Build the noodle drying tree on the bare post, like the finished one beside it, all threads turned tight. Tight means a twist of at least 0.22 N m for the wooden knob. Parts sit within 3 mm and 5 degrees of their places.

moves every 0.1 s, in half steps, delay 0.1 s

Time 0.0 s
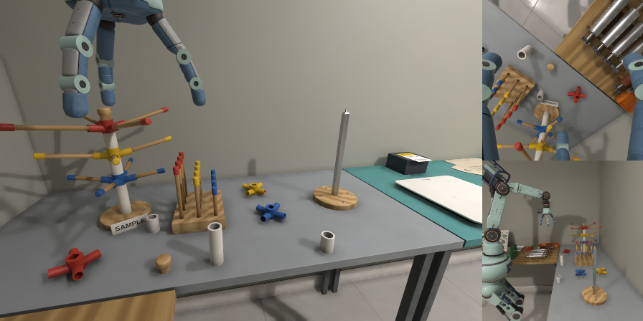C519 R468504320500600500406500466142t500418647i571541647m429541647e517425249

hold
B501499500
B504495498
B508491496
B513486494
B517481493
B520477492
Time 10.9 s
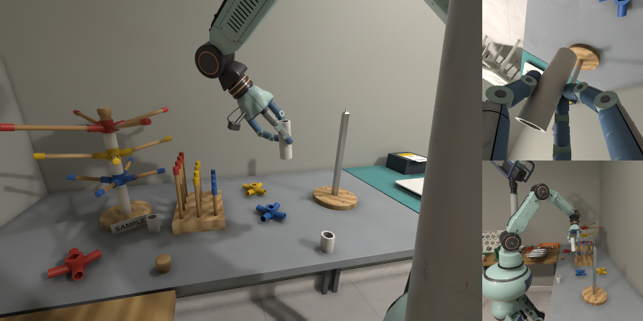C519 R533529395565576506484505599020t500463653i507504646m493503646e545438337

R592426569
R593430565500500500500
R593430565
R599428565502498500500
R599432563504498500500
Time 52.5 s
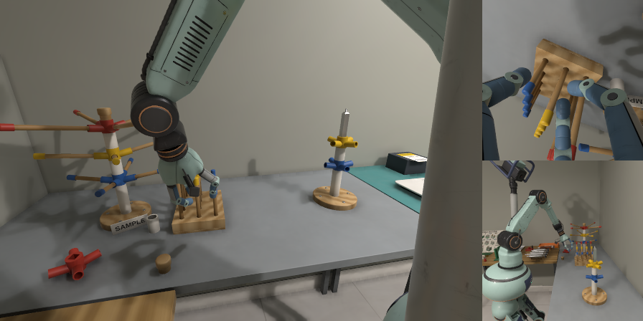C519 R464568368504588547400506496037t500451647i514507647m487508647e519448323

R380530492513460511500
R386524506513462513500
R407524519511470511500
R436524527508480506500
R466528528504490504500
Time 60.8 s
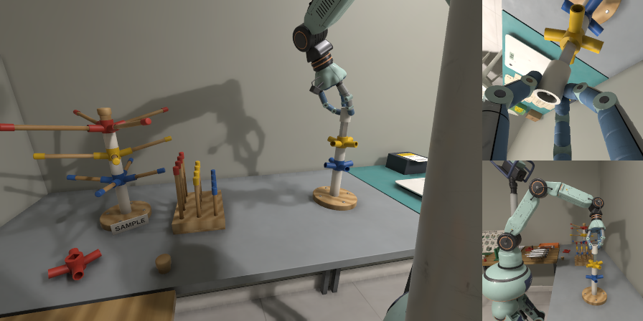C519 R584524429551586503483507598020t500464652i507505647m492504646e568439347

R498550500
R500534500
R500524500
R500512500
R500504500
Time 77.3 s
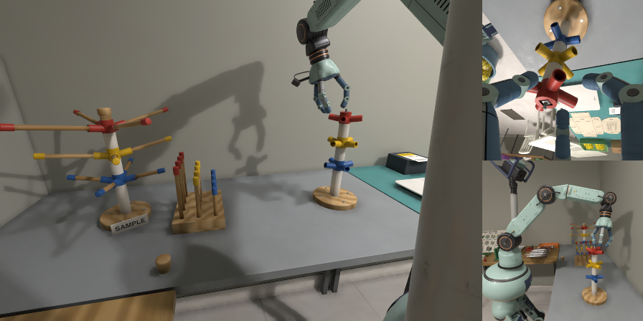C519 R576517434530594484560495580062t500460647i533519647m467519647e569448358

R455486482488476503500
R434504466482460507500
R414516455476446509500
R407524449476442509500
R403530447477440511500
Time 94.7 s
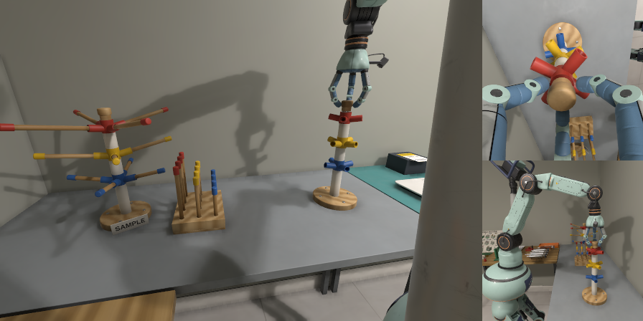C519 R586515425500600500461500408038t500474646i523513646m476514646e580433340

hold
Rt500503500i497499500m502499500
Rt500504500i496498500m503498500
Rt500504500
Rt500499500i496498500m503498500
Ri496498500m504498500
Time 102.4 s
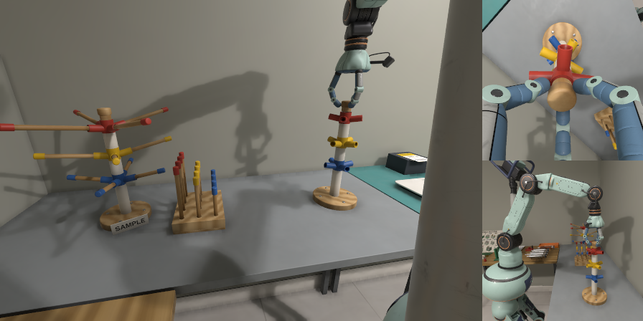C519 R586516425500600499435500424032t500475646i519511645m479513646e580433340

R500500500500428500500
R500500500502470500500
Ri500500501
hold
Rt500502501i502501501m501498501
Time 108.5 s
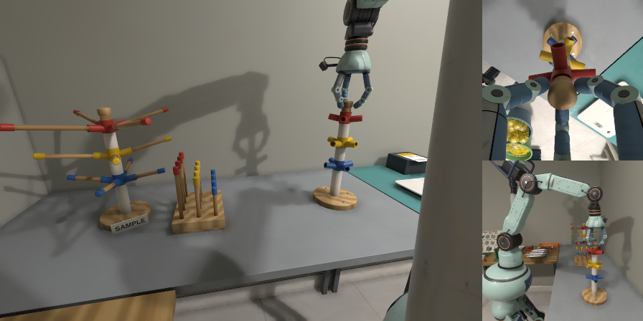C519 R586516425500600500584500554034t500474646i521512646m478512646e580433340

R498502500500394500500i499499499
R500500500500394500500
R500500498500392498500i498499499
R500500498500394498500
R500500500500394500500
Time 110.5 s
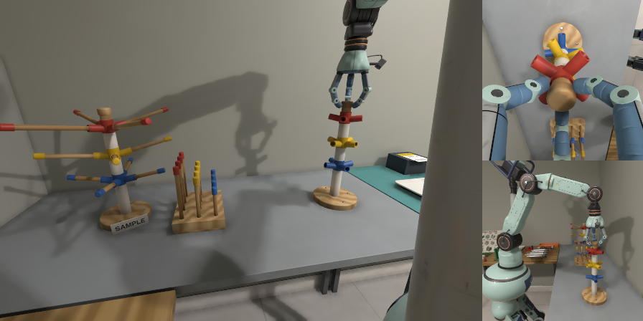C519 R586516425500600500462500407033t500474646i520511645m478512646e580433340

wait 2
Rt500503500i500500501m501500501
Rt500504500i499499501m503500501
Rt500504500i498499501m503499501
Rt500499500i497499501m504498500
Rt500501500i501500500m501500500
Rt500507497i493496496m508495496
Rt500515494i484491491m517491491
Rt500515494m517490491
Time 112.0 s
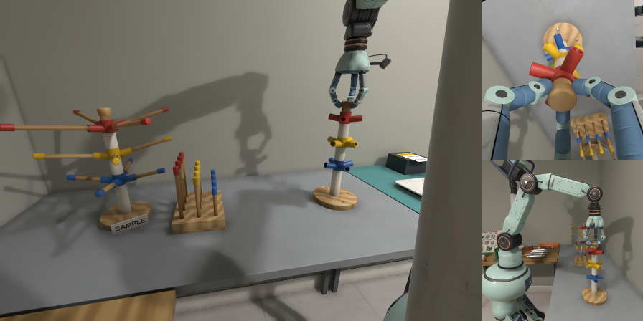C519 R586516425500600500423500437027t500478646i518510645m481512646e580433340

R500500500500606500500t500518491i479488487m522486487
R502500500500606500500i478488487
R502500500500608500500
R502500500500608500500m522485487
R502500500500608500500
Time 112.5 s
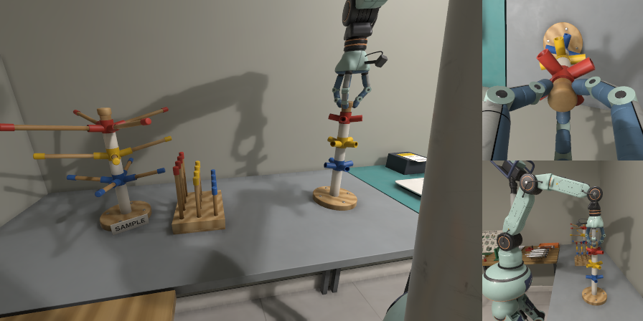C519 R586516425500600500405500531027t500479646i518510645m481512646e580433340

R502500500500608500500
R502500500500606500500
R502500500500606500500
R502500500500606500500
R504500498500606500500
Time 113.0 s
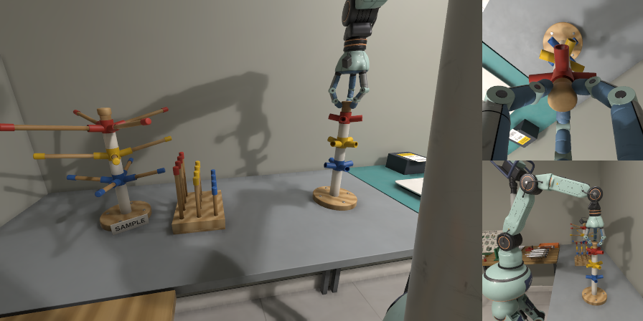C519 R586516425500600500477500597027t500479646i518510645m481512646e580433341

R504500498500606500500
R502500498500608500500
R502500498500608500500
R504500498500608500500
R502500498500606500500
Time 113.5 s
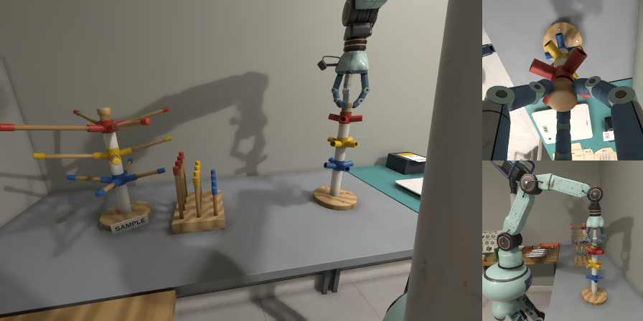C519 R586516426500600500570500572027t500479646i519510645m482512646e580433341

R502500498500606500500i476489487m520484487
R502500498500606500500
R502500496500608500500
R502500496500606500500
R502500496500608500500
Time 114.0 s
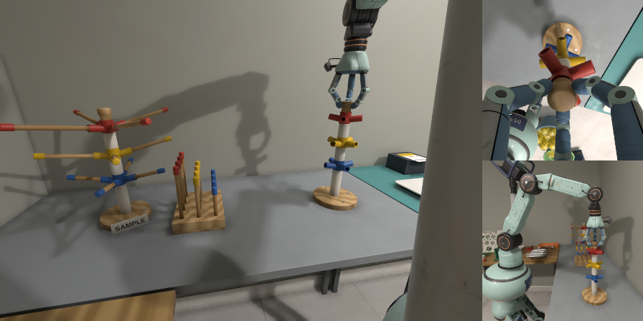C519 R586516426500600500595500469027t500478646i518510645m481511646e580433341

R500500498500608500500
R500500498500608500500
R500500498500608500500
R500500498500604500500
R500500498500568500500
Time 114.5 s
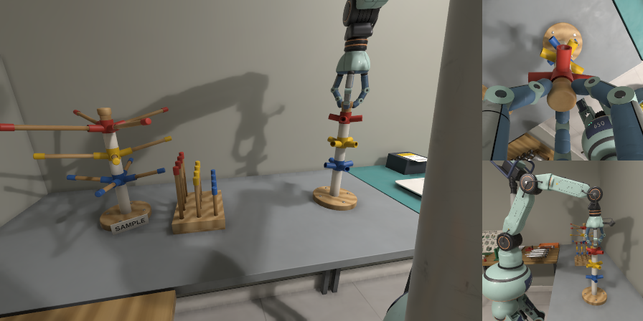C519 R586516425500600500535500406027t500478646i518510645m481511646e580433340

R500500498500528500500
R500500498500506500500
hold
Rt500516493i481491490m518487489
Rt500507497i492496496m508494496
Rt500499500i501500500m499500500
Rt500497500i502501500m498501500
Ri502502500m498501500
Rm499501500
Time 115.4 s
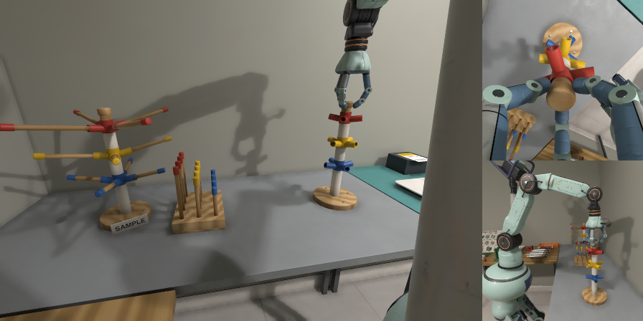C519 R586516425500600500523500403033t500474646i520511646m479511646e580433340

R500500500500498500500
R500500500500464500500
R500500502500420500500
R500500502500398500500
R500500500500396500500i501500500
R500500500500394500500i502501500m499501500
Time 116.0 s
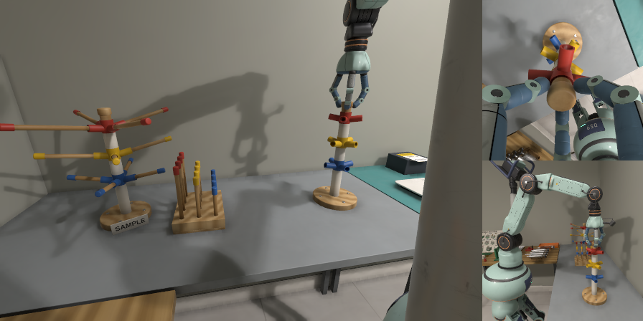C519 R586516425500600500574500433034t500474646i521512646m478512646e580433340

R500500500500394500500
R500500500500394500500t500499500i502501500
R500500500500392500500i501501501m499501500
R500500500500392500500
R500500500500392500500
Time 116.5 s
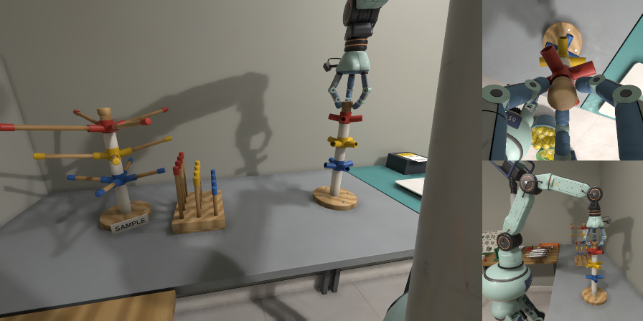C519 R586516425500600500593500536037t500473646i523513646m477513646e580433340

R500500500500394500500
R500500500500394500500
R500500500500394500500
R500500500500392500500
R500500500500392500500
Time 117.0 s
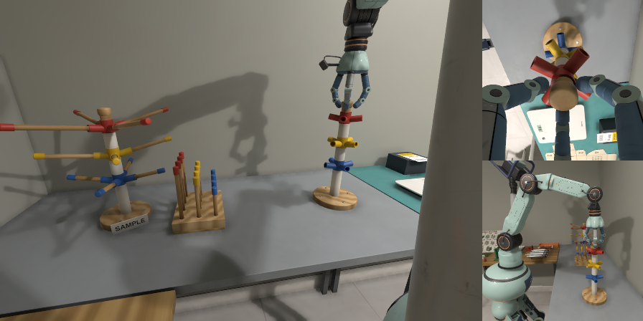C519 R586516425500600500529500596037t500473646i523513646m477513646e580433340

R500500500500394498500
R500500500500392498500
R500500500500392500500
R500500500500394500500
R500500500500394500500
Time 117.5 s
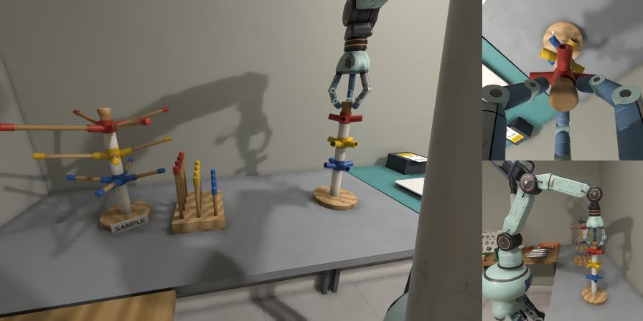C519 R586516425500600500434500576037t500473646i523513647m477513646e580433340

R500500500500392500500
R500500500500394500500
R500500500500394500500
R500500500500392498500
R500500500500392498500
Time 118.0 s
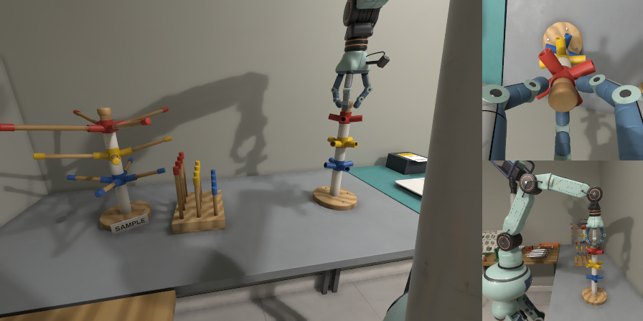C519 R586516425500600500403500474037t500473646i523513646m477513646e580433340

R500500500500394500500
R500500500500394500500
R500500500500396500500
R500500500500430500500
R500500500500472500500
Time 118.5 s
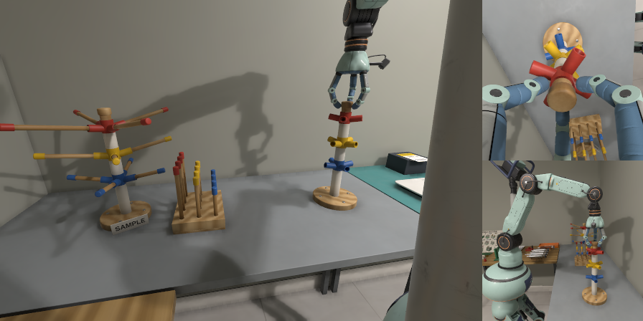C519 R586516425500600500460500408037t500473646i523513646m477513646e580433340

hold
R500500500500500500500
hold
Rt500502500i497499500m502499500
Rt500504500i496498500m503498500
Ri496498500m503498500
Rt500504500i496498500m504498500
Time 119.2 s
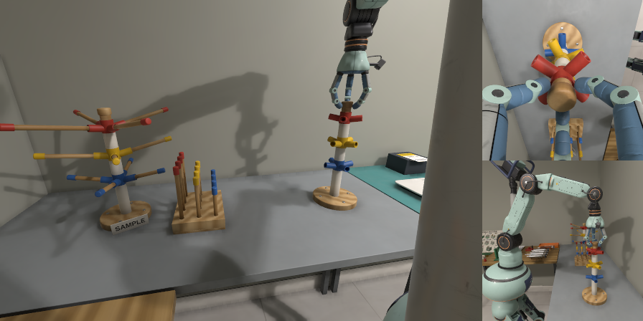C519 R586516425500600500462500407032t500476646i520512647m479512646e580433340

Rt500499500i496498500m499500500
Rt500502499i497498499m502499499
Rt500509496i488493494m512493494
Rt500515494i483490490m518490491
R500500500500502500500t500513495
R500500500500526500500
R500500500500558500500
R500500500500574500500
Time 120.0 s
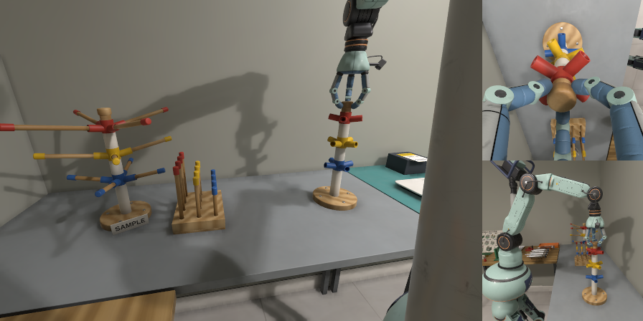C519 R586516425500600500444500417028t500478646i518510646m481512646e580433340

R500500500500580500500i484492492
R500500500500580500500
R500500500500578500500m515489492
R500500500500578500500
R502500500500580500500
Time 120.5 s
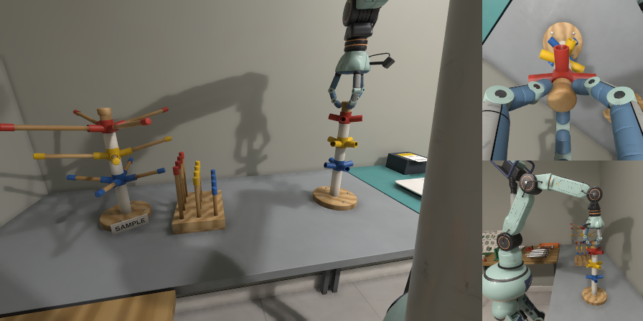C519 R586516425500600500405500470028t500478646i518510646m480512646e580433340

R502500500500580500500
R502500500500578500500t500514494i482490490m518488491
R502500500500578500500t500515493i479488488m520487489
R502500500500580500500t500517492i477487486m522485487
R502500500500578500500
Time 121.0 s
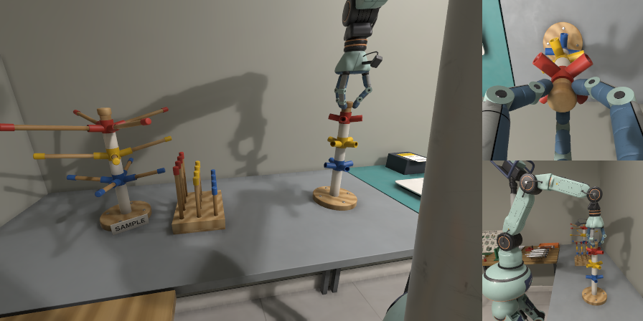C519 R586516425500600500410500543027t500479646i518510646m481512646e580433340

R502500500500578500500
R504500500500580500500
R504500500500578500500
R504500500500578500500
R504500498500578500500
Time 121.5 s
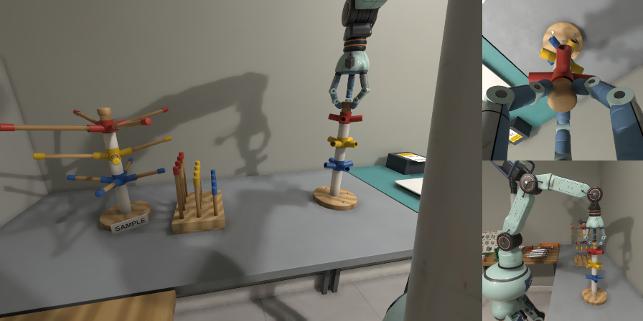C519 R585516425500600500470500595027t500479646i518510646m481512646e580433341

R504500498500578500500
R504500498500580500500
R504500498500580500500
R504500498500580500500
R504500498500580500500
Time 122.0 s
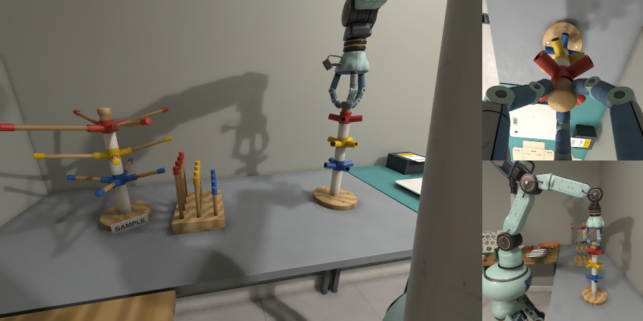C519 R585516426500600500535500594027t500479646i518510646m481512646e580433341

R504500496500578500500i476489486m520485487
R504500496500578500500
R502500496500578500500
R502500496500578500500
R502500496500580500500
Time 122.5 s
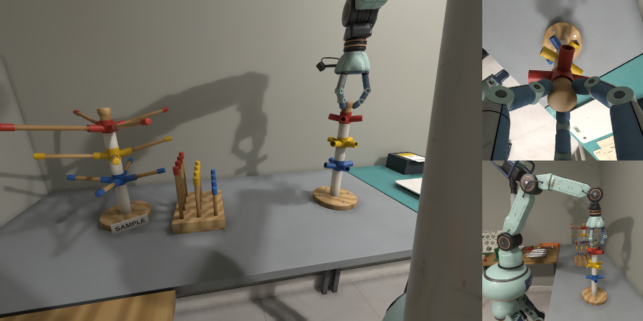C519 R586516426500600500589500545027t500479646i518510646m481512646e580433341

R502500496500578500500
R500500500500494500500i473492486m517482488
Ri472494486m515480489
hold
Rm519483487
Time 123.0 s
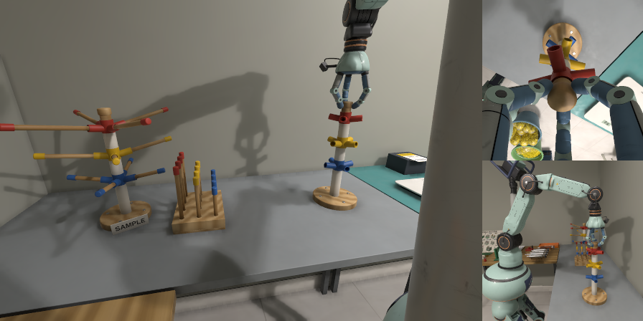C519 R586516426500600500596500528027t500478646i518510646m481511646e580433341

hold
hold
R500500496500512500500
R500500496500524500500
R500500496500532500500
R500500498500534500500
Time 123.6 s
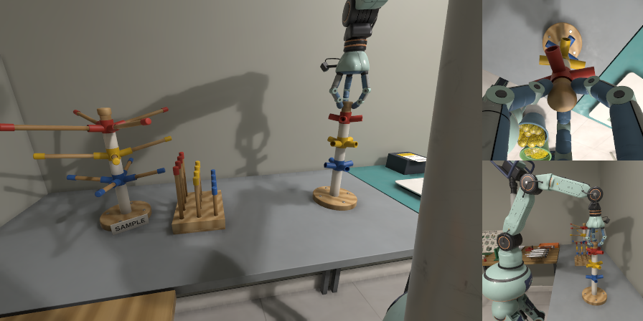C519 R586516426500600500599500513027t500478646i519508646m482513645e580433341

R500500498500534500500i473494486m517480488
R500500498500534500500
R500500498500528500500m515477488
R500500496500520500500
R500500496498516500500i473497486m514475487
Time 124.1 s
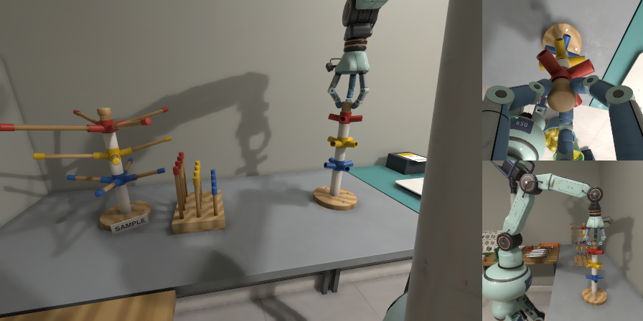C519 R586516426500600500599500487026t500478646i519507646m484515645e580433340

R500500496498514500500
R500500496500512500500
R498500496500512500500i473498487m514473487
R498500496500510500500
Rt501518491i473499486m513472486
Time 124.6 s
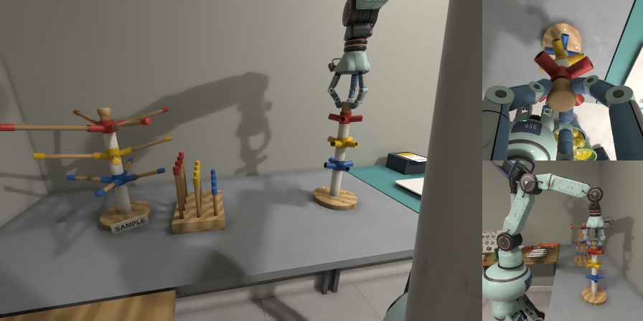C519 R586516426500600500598500479026t500478646i518508646m483515646e580433341

hold
hold
R500500498500500500500
Rt501518491i474499487m513472486
R498500498
